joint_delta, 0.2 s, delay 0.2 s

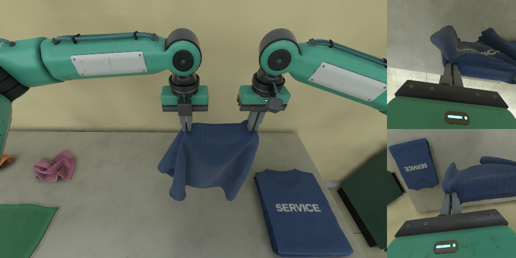R joints 90 44 -75 118 97 -104 -105, 490 -166 1264, -1 -1 -100, -1 100 -1, 5. L joints 101 23 -88 109 102 -92 87, 487 25 1264, 0 -1 -100, 0 -100 1, 4. Torso joints 821. Base. Head 0 46. Camera 140 7 1613, 69 0 -72, 0 -100 0

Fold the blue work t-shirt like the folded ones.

R500501500500500500499498 L501499500500500499501498 B477410500
